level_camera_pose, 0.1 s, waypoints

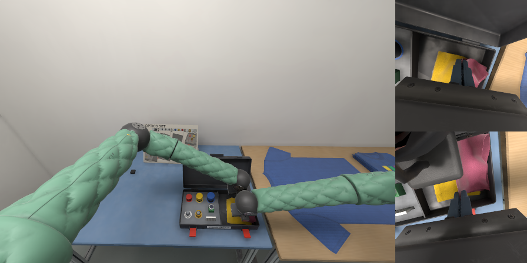R 220 765 386, 13 96 25, 99 -13 -3, 3. L 223 765 494, 12 96 24, 99 -12 -2, 2. Base. Camera 838, 0 55 83, 100 0 0
R555691346513596525599487497003 L556691374512596524599488498002 B500500500

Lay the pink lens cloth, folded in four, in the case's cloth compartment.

R549695347520595525598480497006 L550695374520595524598480498000
